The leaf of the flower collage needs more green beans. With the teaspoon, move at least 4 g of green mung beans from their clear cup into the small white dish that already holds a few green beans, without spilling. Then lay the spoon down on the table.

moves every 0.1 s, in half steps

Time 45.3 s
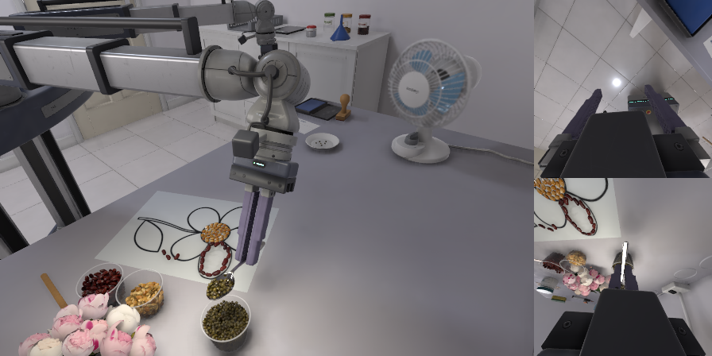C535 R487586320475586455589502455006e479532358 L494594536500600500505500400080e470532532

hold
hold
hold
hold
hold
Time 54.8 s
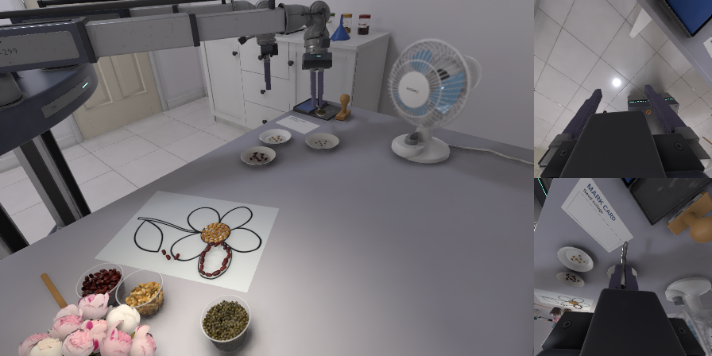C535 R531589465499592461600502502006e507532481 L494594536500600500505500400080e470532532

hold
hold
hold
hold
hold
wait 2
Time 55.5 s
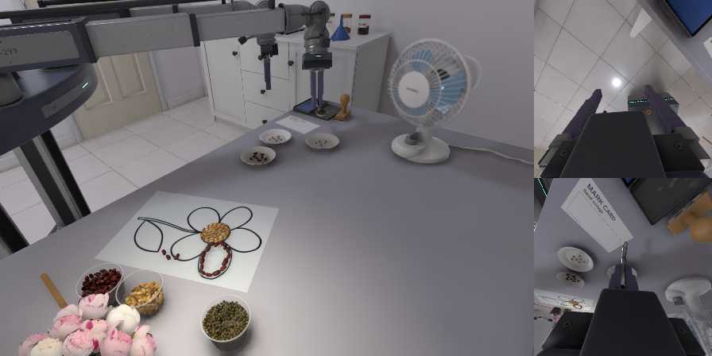C535 R531589465499592461600502502006e507532481 L494594536500600500505500400080e470532532

hold
hold
hold
hold
hold
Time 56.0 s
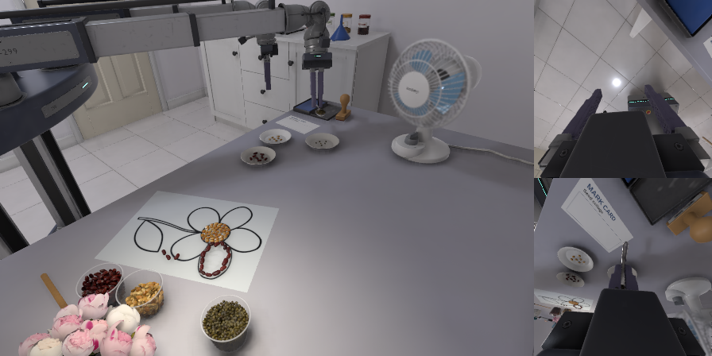C535 R531589465499592461600502502006e507532481 L494594536500600500505500400080e470532532

hold
hold
hold
hold
hold
hold
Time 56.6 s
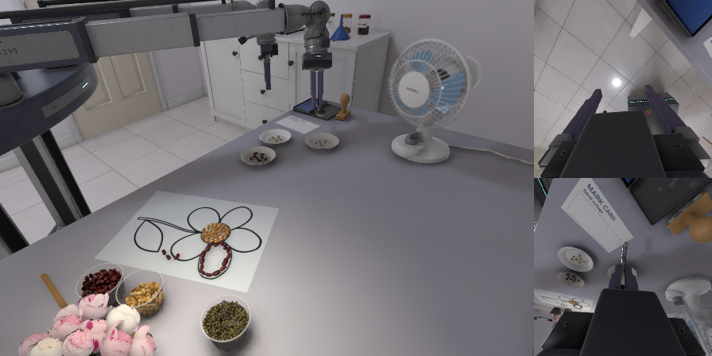C535 R531589465499592461600502502006e507532481 L494594536500600500505500400080e470532532

hold
hold
hold
hold
hold
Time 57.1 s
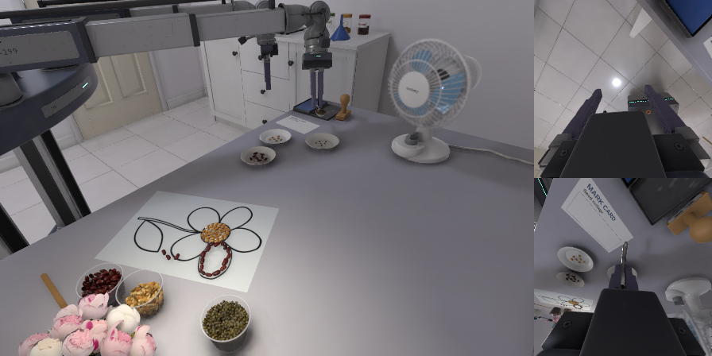C535 R531589465499592461600502502006e507532481 L494594536500600500505500400080e470532532

hold
hold
hold
hold
hold
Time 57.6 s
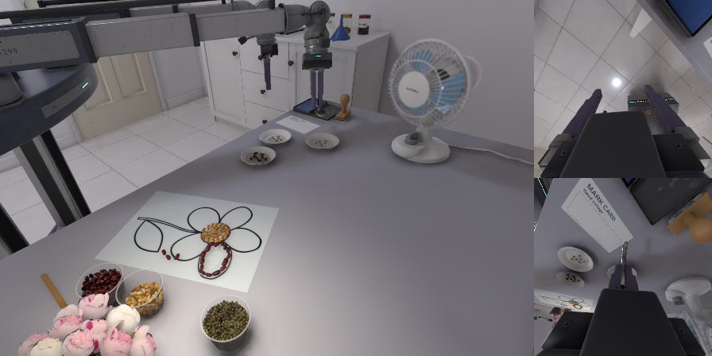C535 R531589465499592461600502502006e507532481 L494594536500600500505500400080e470532532

hold
hold
hold
hold
hold
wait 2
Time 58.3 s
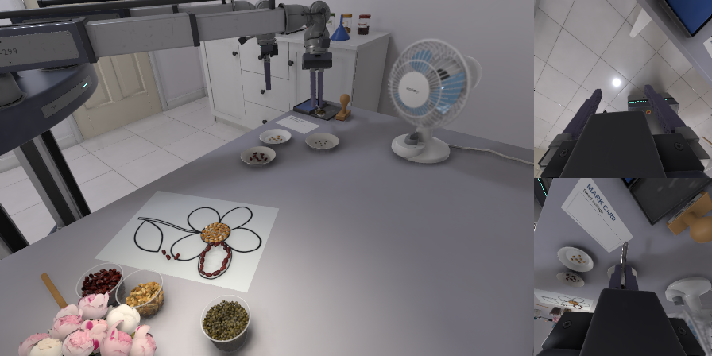C535 R531589465499592461600502502006e507532481 L494594536500600500505500400080e470532532

hold
hold
hold
hold
hold
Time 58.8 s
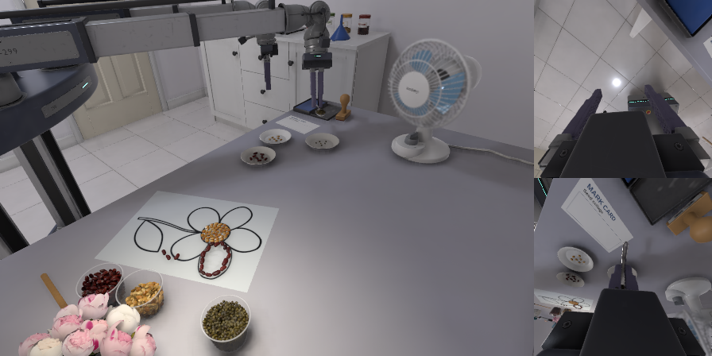C535 R531589465499592461600502502006e507532481 L494594536500600500505500400080e470532532

R499498498
R499500498503500501500
R500502500506500501500
R498508501513500501500
R498512501520500501500
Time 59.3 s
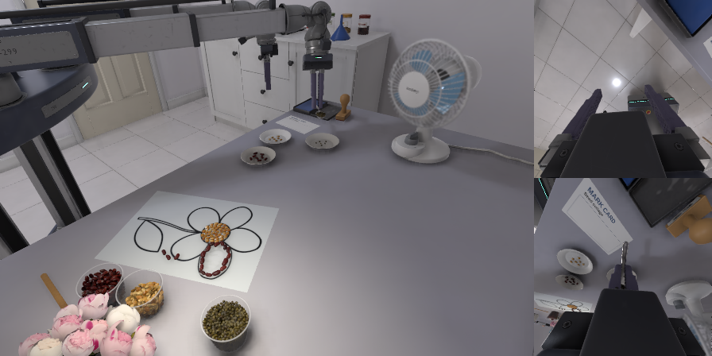C535 R531591465499594466600502502006e508532479 L494595536500600500505500400080e470532532

R499514498526500499500
R500514500529500500500
R499512498529500500500
R498508497530500501500
R498504497532500500500
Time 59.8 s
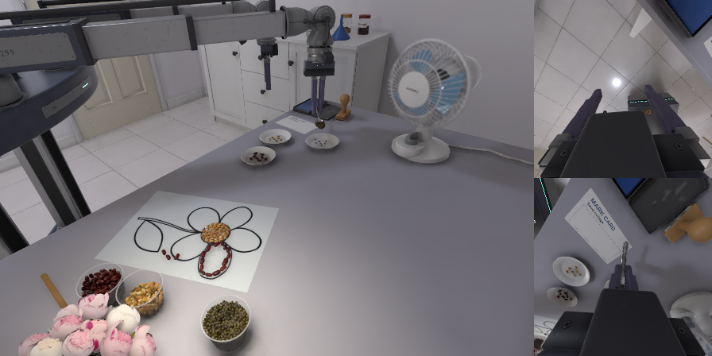C535 R531594465498600490600502503006e508532466 L494595536500600500505500400080e470532532

R498500494532500500500
R500496493530500499500
R499492491529500500500
R499490491530500501500
R498486489530500501500
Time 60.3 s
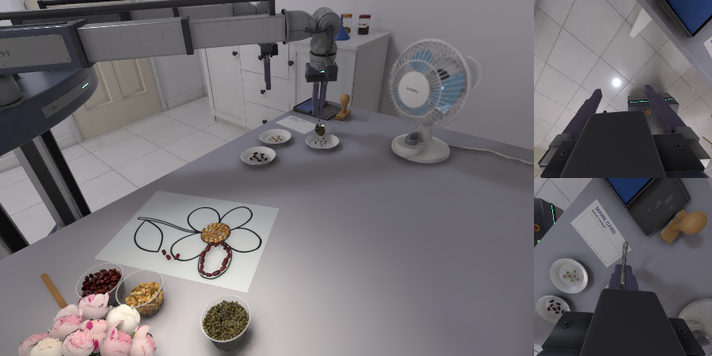C535 R531594463498599517600502503006e507532450 L494595536500600500505500400080e470532532

R499482488530500501500
R499480488530500499500
R500476486530500499500
R498472487530500501500
R499470484530500501500
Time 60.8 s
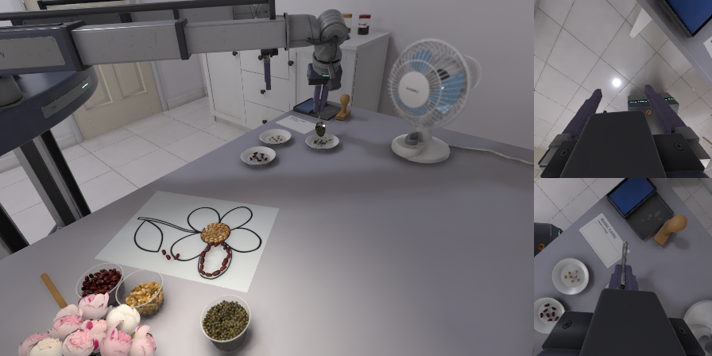C535 R531589460497591542600502503006e507532434 L494595536500600500505500400080e470532532

R499468484529500500500
R499464484530500499500
R499460484530500501500
R498458482530500501500
R499456481530500501500
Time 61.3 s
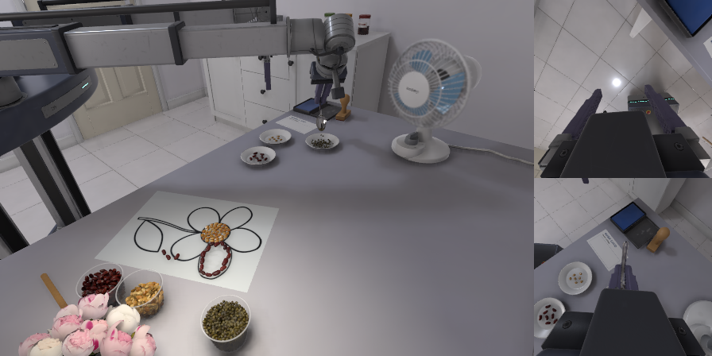C535 R531580455497577564600501504006e508532418 L494595536500600500505500400080e470532532

R499456484527500501500
R499460484524500500500
R498470487517500500500
R495480486512500499500
R492488477504502499500
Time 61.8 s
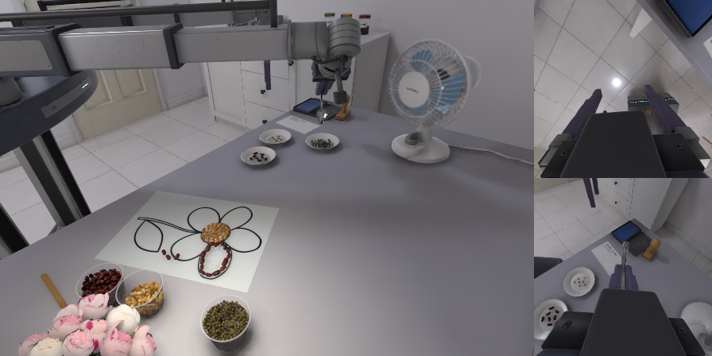C535 R531573452497566575600500504006e508532407 L494595536500600500505500400080e470532532

R486494461502504499500
R478496440500506500500
R471496421500508500500
R465498403500510500500
R461498393500512500500
